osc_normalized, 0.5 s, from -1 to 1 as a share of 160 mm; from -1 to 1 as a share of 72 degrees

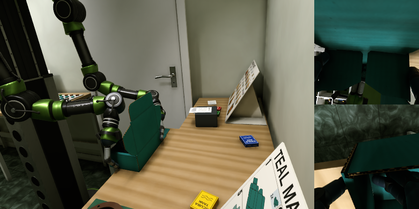R 458 -98 822, 14 -6 -99, 9 100 -5, 17, tips 0 -18 143, 12 18 146, -12 15 144. L 486 112 834, -8 -83 -54, 99 -10 0, 126, tips 0 72 146, 12 -66 149, -12 -76 146. Base. Camera 894 -592 1247, -41 86 -31, 91 39 -13

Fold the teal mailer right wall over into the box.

[-0.005, -0.012, 0.070, 0.054, -0.008, 0.009, 0.66, 0.000, -0.014, 0.015, 0.000, -0.007, 0.000, 0.000, 0.025, 0.013, 0.000, 0.000, 0.000, 0.000, 0.000, 0.000, -0.75, 0.000, -0.013, 0.001, 0.000, -0.019, -0.002, 0.000, 0.016, 0.002, 0.000, 0.000, 0.000]
